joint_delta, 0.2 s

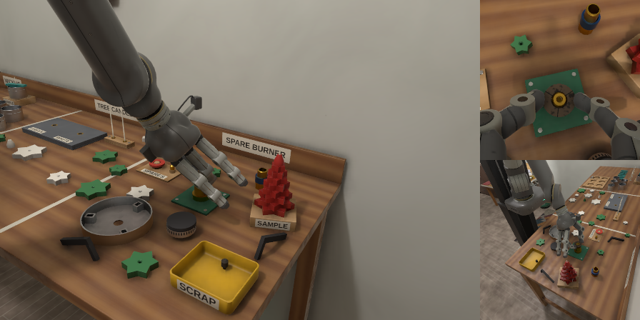R joints 30 18 19 135 46 -8 44, 573 -107 871, 54 -11 -84, -17 -99 2, 34, tips 0 -31 176, 30 113 166, 0 26 178, -30 112 167. Torso joints 686. Camera 65 -576 1239, 74 52 -43, 59 -80 5

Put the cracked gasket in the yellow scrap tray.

R429468420498532546450485t500522493i500492505m500468487r500492505
